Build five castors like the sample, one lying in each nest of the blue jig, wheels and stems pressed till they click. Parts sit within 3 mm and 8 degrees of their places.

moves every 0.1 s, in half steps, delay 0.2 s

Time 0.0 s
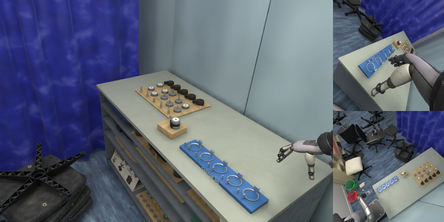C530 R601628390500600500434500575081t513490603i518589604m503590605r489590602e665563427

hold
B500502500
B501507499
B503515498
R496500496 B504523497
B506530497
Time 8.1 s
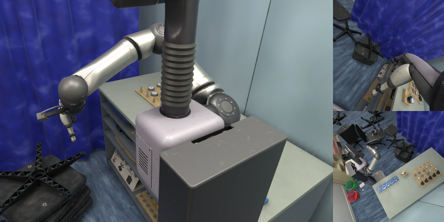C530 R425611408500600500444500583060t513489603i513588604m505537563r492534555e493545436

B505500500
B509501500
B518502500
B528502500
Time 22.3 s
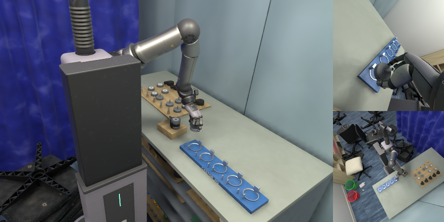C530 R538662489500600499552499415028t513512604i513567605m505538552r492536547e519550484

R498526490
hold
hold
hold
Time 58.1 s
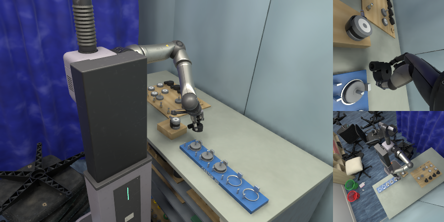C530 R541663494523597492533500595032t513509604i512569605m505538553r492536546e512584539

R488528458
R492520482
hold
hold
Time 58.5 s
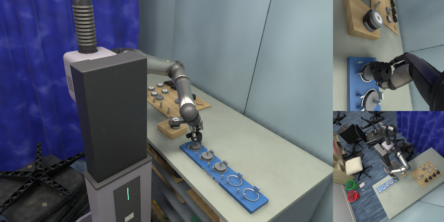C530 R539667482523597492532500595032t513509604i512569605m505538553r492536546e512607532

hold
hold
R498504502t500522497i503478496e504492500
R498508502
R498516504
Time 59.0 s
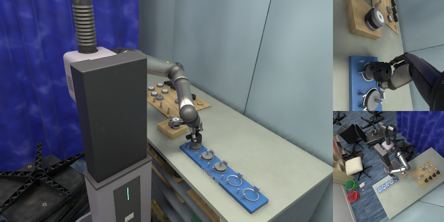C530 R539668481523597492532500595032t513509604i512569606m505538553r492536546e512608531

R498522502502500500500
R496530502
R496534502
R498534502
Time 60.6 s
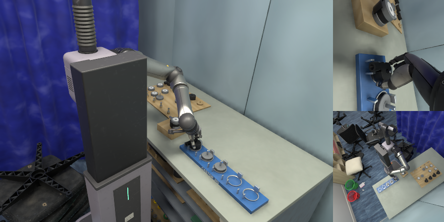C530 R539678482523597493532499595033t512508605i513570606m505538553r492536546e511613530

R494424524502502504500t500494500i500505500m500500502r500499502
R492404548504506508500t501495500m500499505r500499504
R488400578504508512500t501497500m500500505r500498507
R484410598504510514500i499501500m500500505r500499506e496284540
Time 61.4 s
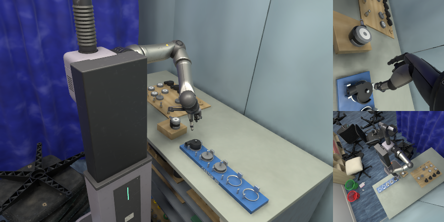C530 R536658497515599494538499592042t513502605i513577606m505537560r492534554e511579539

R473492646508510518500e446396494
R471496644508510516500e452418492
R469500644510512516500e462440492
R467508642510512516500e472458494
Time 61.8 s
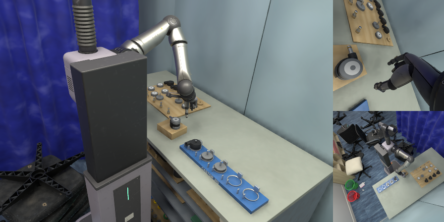C530 R532656520505600498543500590042t513502605i513576606m505537562r492534555e503554538

R465518640510512516500e484480498
R463526638510510516500e496498502
R459532636510510516500e504512508
R456532634510512516500e508522512
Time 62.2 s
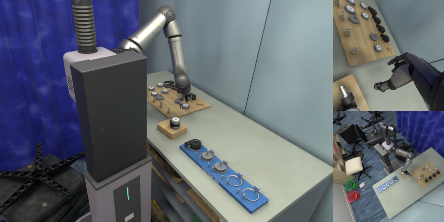C530 R527658543496600503549500587042t513502605i513576606m505537562r492534555e497546537

R454526634510512516500e506524514
R452518634510512516500e502522516
R451508636512512516500e498522518
R449502636512512514500e496524522
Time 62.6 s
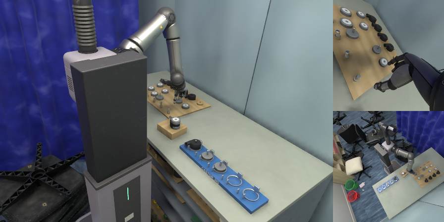C530 R520663566487599508555500584042t513502605i513576606m505537562r492534555e498548539

R446500634512512514500e494528526
R444502634512512514500e492532530
R444512628512512516500e492546536
R448522620512510514500e492556538
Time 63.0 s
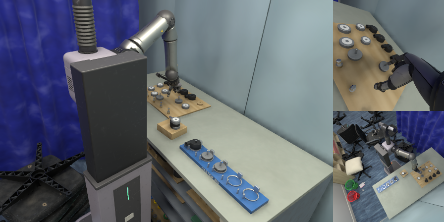C530 R512664588480597516560500580042t513502605i513576606m505537562r492534555e497552542

R462534586510508510500
R478540552508506506500
R490532520504504504500
hold
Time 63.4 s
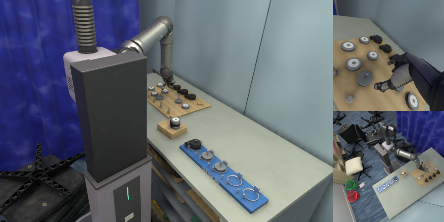C530 R503667608473594523565500576042t513502605i513576606m505537562r492534555e496560548

hold
hold
hold
R484494498
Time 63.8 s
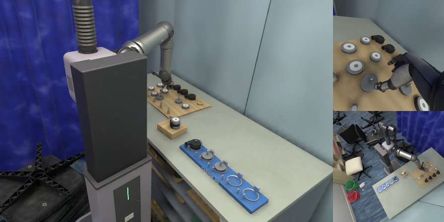C530 R502672611472593525566500575042t513502605i513576606m505537562r492534555e497565550

R470492496
R458496494
R458500494
R468504494
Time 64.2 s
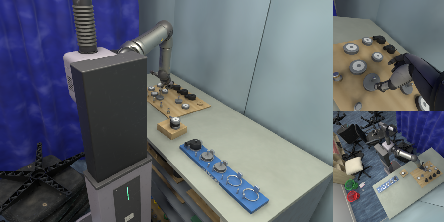C530 R499671611472593525566500575042t513502605i513576606m505537562r492534555e496564550

hold
hold
hold
hold
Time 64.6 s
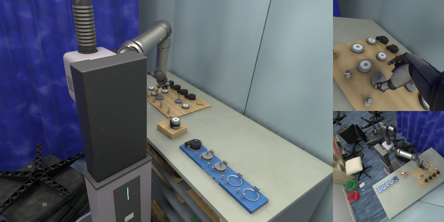C530 R495672610472593525566500575042t513502605i513576606m505537562r492534555e494564551

hold
R498510500
R498526500
R498546500
R500556498t500503500i500498500
R500554498e534566490
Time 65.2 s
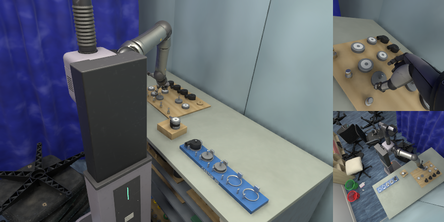C530 R494673610472593524566500575042t513502605i513576606m505537562r492534555e495565551

R500542498t500509500i500493500m500500499r500500499
R498526498t500501500i500501500m500500501r500500501
Rt500507500i500494500m500500499r500500499
Rt500497500i500502500m500500501r500500501
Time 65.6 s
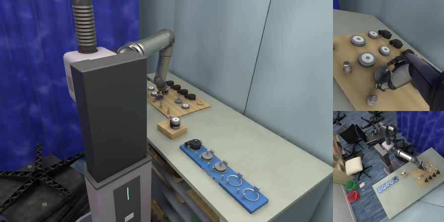C530 R495682610472593524566500575038t513505605i513574606m505537562r492534555e500575550

Rt500502500i500499500
Rt500503500i500498500
Rt500503500i500498500
Rt500503500
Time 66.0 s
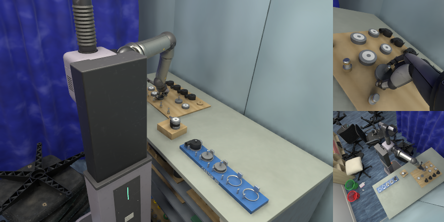C530 R494684610472593525566500575035t513507605i512572606m505537562r492534555e501577550

Rt500499500i500497500
hold
Rt500503500i500498500
Rt501512499i501493499m500500498r500500498
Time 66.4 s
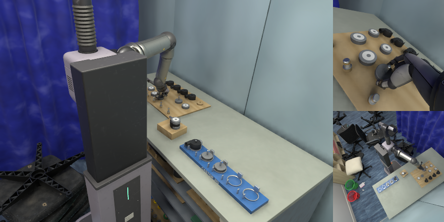C530 R494684610472593525566500575031t513509605i512570606m505537562r492534556e501577550

Rt501519497i501487498m500500497
Ri502485498r500500497
Rt501518496i502482497m500500497
Rt501517497i502481497m500500497r500500498
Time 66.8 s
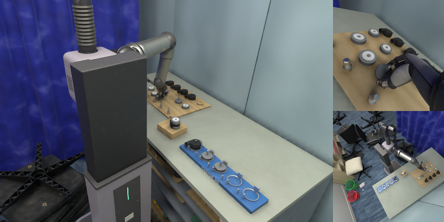C530 R494684610472593525566500575028t513512605i513569605m505537560r492534554e501577550

Ri501481497r500500498
Rt501518497m500500497r500500498
hold
Rm500500498r500500498
Rm500500498r500500498
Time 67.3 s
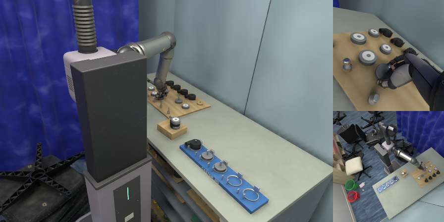C530 R495684610472593525566500575028t513512604i513569605m505537557r492534551e501577550

hold
R498494500
R498478500m500501498r500501499
R500454498e492456498
R506422484500506500500
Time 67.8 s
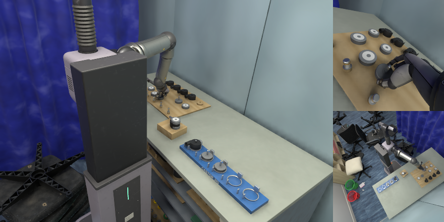C530 R494683610472593525566500575028t513512604i513569605m505537554r492534549e501577550

R518398466500516500500
R538404434500522500500r499501499
R556426406500526500500
R568458384500528500500e504438462
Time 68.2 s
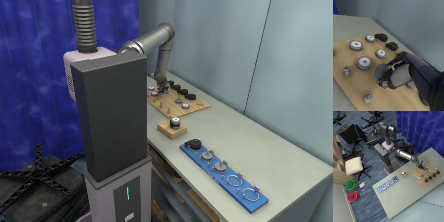C530 R496671607473593526569500572028t513512604i513569605m505538552r492535548e498566549

R574480376500528500500e510462466
R574492372500526500500e514476470
R574496372500526500500e518484470
R572498370500526500500e520490472
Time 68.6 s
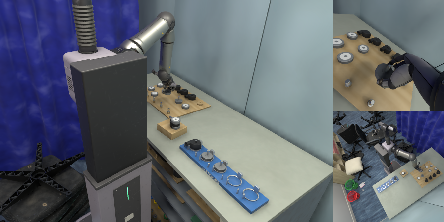C530 R507664589477593530579500561028t513512604i513569605m505538552r491536547e498553543

R570498368500526500500e520496476
R568500368500526500500e520502480
R568500368498526498500e518508484
R566500368498526498500e518514488
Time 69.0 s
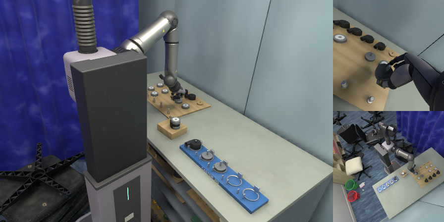C530 R520664569481592533587500549028t513512604i513569605m505538552r491536547e501551538

R564498368498526500500e520520490
R564498366500526500500e522528496
R561498364500526500500e524538500
R559498364500528500500e524548502
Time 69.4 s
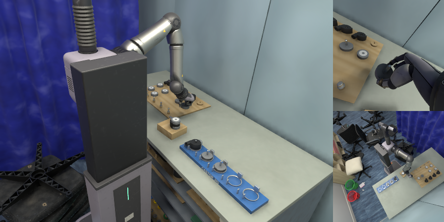C530 R531664547487593535594500535028t513512604i513569605m505538552r491536547e504553536

R557498364500528500500e524560506
R555498364498526498500
R553498362498526498500
R551498362498526498500
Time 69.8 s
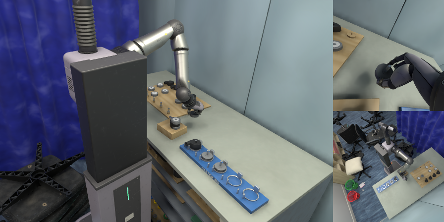C530 R542664525492592537598501520028t513512604i513569605m505538552r491536547e508560536

R547498362500526500500
R545498362500526500500
R545498362500526500500e496688488
R543498364500526498500
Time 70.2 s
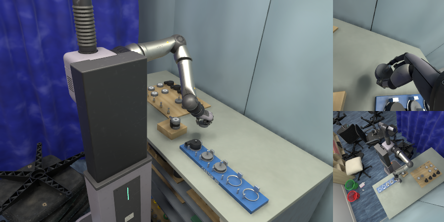C530 R551664502497593538600501506028t513512604i513569605m505538552r491536547e512577538

R541496360500526498500
R539498354500528498500
R537496352500528498500
R535498352500528498500
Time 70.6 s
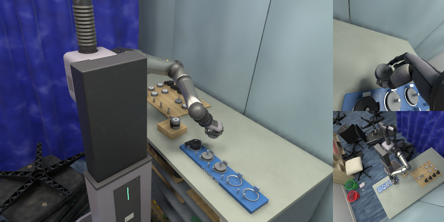C530 R559664481502593538600501492028t513512604i513569605m505538552r491536547e511606533

R535498354498528498500
R535498354498528498500
R535500356498528498500e510520378
R533512360500528498500
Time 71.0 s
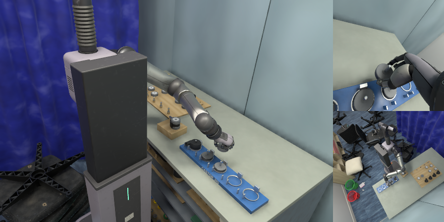C530 R566664457508593537597501477028t513512604i513569605m505538552r491536547e512621515

R530524370500526498500
R520538406500522498500
R512544444
R504536478498508498500
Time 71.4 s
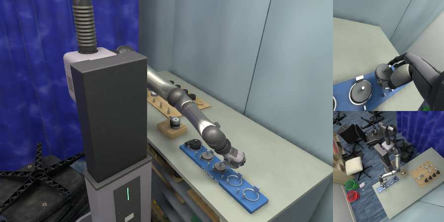C530 R572667435513593536593501464028t513512604i513569605m505538552r491536547e513625495

hold
hold
hold
hold
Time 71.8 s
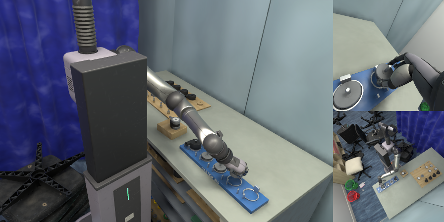C530 R573672430515593534591500459028t513512604i513569605m505538552r491536547e512626488

hold
R498504498
R496510498
R496520496
R496528498
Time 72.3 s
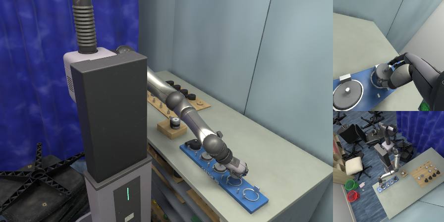C530 R573673430515593534591500459028t513512604i513569605m505538552r491536547e512626488

R498534500t500518497r500501499
R498536502
R498530500
R498522500
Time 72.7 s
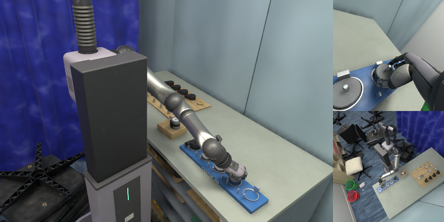C530 R573678429515593534591500459028t513512604i513569605m505538552r491536547e511627487

R498512500
hold
hold
hold
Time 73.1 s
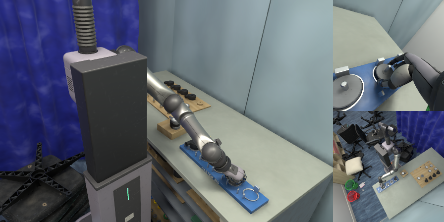C530 R573682429515593534591500459028t512512604i513569605m505538552r491536546e510628486

R498500502t500514498i501486499
Rt500505500i500495500
Rt500499500i500501500
R498496500t500498500i500502500
R498478500t500497500i500503500
R498462500t500496500i500504500
R498462500t500494500i500504500m500499504r500499504
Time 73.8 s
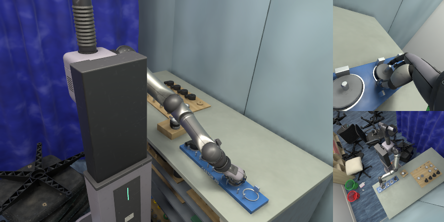C530 R573682430515593534591500459032t512510604i512571605m505538552r491536546e510628486

Rt500496500i500501500m500498506e494506500
R498486502t500496500i500501500m500499506r500500505
R504466514498492502500t500494500i500504500m500500505r500499505
R514432534492484504500m500500504
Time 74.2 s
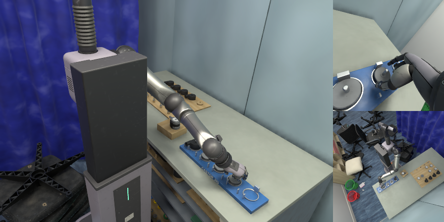C530 R573677430515593534591500459037t512505604i512574605m505536557r491535550e510628487

R528420566488476504500m500500503r501499503
R540432596484472506500m500500502r501499502
R548458618484470504500
R552476628484470504500
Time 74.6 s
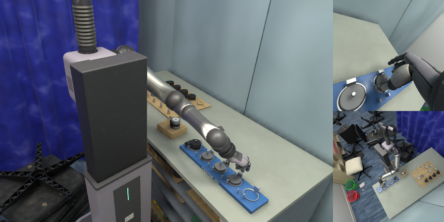C530 R576668436510594531594500467045t512500605i512578605m505536561r491535554e511627490

R550488632484470502500
R550494634484470502500
R547496638484468502500
R545496638484468502500
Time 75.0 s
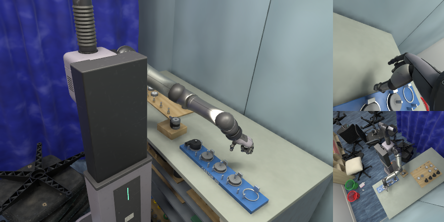C530 R584664456504597523599500484045t512500604i512578605m505536562r492534555e513624504

R541496640484468500500
R537496640484468498500
R533496642482468498500
R527496642482468498500
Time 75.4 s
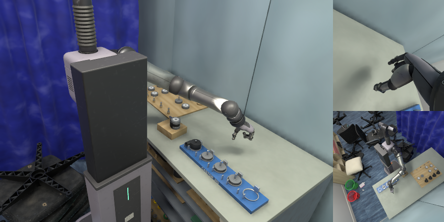C530 R591664478499599514600501502045t512500604i512578605m505536562r492534555e513620517

R521496644482468498500
R513496644482468496500
R505496646482466494500
R497496644482466494500
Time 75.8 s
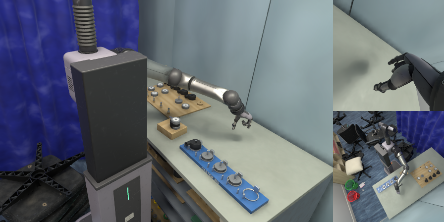C530 R596664501498600504598501519045t512500604i512578605m505536562r492534555e511614528

R489496642484466492500e460490556
R481496642484466492500e452508550
R473496644484466492500e444522546
R465496644484464492500e440526542
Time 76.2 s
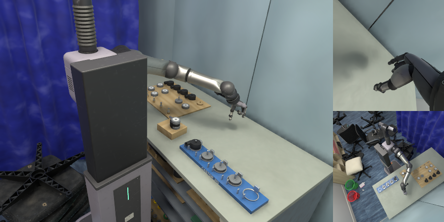C530 R596664524502600493593500538045t512500604i512578605m505536562r492534555e506609539

R455498644486464490500e436530540
R449498640486466488500e432530536
R441498636488466488500e430528534
R434496632488466488500e430524530
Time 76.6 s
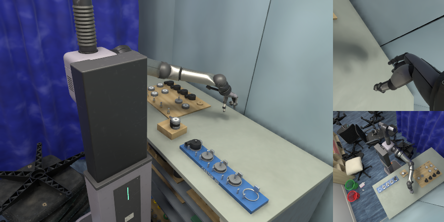C530 R590664547509598485584501555045t512500604i512578605m505536562r492534555e496613546

R428498630488468488500e430522526
R424498626488468488500e430520522
R420500624488468488500e432518520
R418498620490468486500e434516516
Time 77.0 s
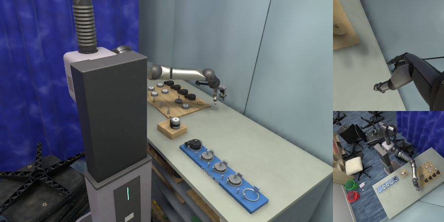C530 R580664568519596480572500569045t512500604i512578605m505536562r492534555e484617552

R414498618490468486500e434512514
R412498614492470486500e438510512
R410500614492470486500e442508510
R408504612492470486500e446508506
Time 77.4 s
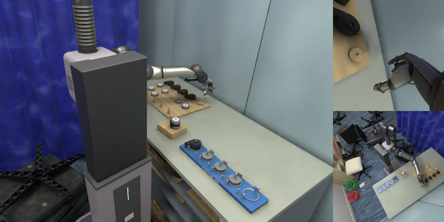C530 R567664588530593478559500581045t512500604i512578605m505536562r492534555e473620555

R410516608492470486500e456510502
R416530598494470486500
R436544572496476488500
R460548542498484492500
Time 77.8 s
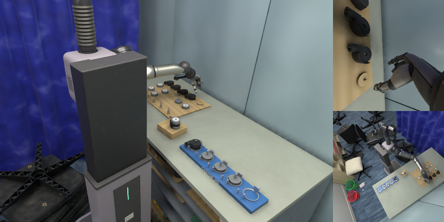C530 R553665606541589479544500590045t512500604i512578605m505536562r492534555e463622556

R482538518
R494522504500496498500
hold
hold
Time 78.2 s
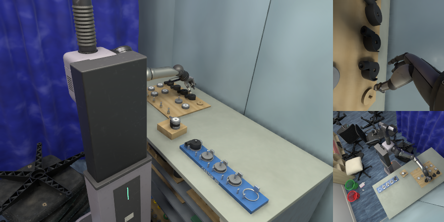C530 R547672614547587482536500593045t512500604i512578605m505536562r492534555e461624555

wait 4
R500496498
hold
hold
hold
R500506496
R500518496
